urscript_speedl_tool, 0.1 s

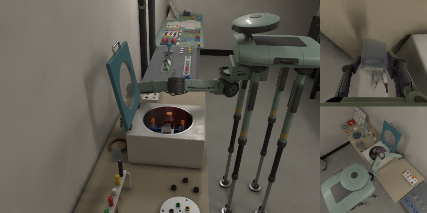R -216 989 1404, -14 70 -70, 98 0 -20, 66. Base. Camera 1036, 0 52 86, 100 0 0

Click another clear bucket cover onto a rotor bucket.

speedl(in_tool([-0.033, 0.003, -0.046, 0.02, 0.05, -0.01]), a=5)
rq_move(188)
set_base([0.000, 0.000, 0.00])
